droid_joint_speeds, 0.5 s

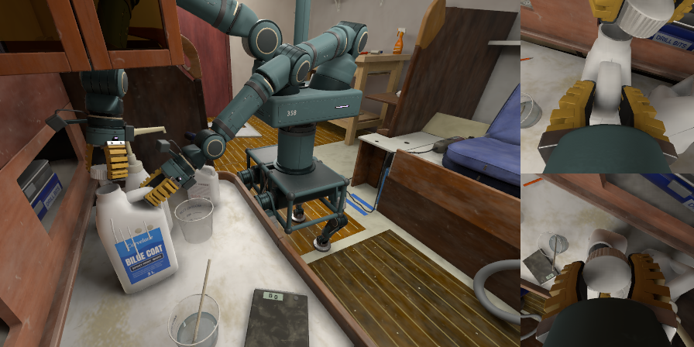R joints 96 39 44 102 106 -26 -134, 317 -669 336, 23 -23 -95, -79 -61 -4, 54. L joints -62 112 9 35 152 10 4, 319 -596 258, 18 -87 -47, -98 -21 0, 31. Torso joints 14. Camera 881 -535 592, -80 34 -49, 39 92 0

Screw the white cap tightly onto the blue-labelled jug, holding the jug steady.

[-0.08, 0.08, -0.04, -0.07, -0.03, -0.04, 0.03, 0.49, 0.00, 0.00, 0.00, 0.00, 0.00, 0.00, 0.00, 0.96, 0.000]
